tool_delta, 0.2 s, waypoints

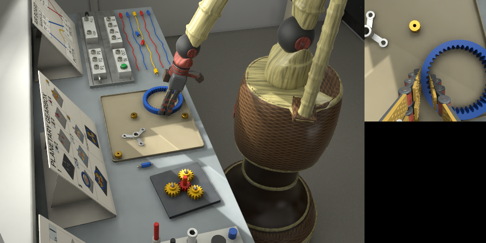R -23 1054 1226, -27 96 -2, -9 0 100, 16. Base. Camera 1085, 3 67 74, 100 -4 0

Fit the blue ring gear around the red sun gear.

R514489436506500479485 B500501500
